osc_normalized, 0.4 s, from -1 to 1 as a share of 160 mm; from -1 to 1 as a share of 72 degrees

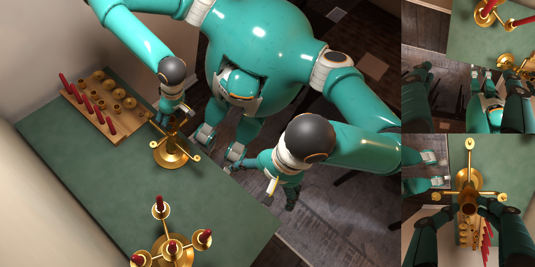R 376 -115 266, -1 -1 -100, 99 -12 -1, 30, tips 0 -24 145, 12 23 147, -12 23 146. L 489 208 442, 0 0 -100, 0 -100 0, 126, tips 0 75 145, 12 -74 147, -12 -74 147. Base. Camera 746 138 1014, -44 -17 -88, -52 85 10

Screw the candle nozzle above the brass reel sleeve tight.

[0.001, -0.009, -0.006, 0.011, 0.002, 0.644, 0.52, 0.000, 0.000, 0.000, 0.000, 0.000, 0.000, 0.000, 0.000, 0.000, 0.000, 0.000, 0.000, 0.000, 0.000, 0.000, -1.00, 0.000, 0.000, 0.000, 0.000, 0.000, 0.000, 0.000, 0.000, 0.000, 0.000, 0.000, 0.000]
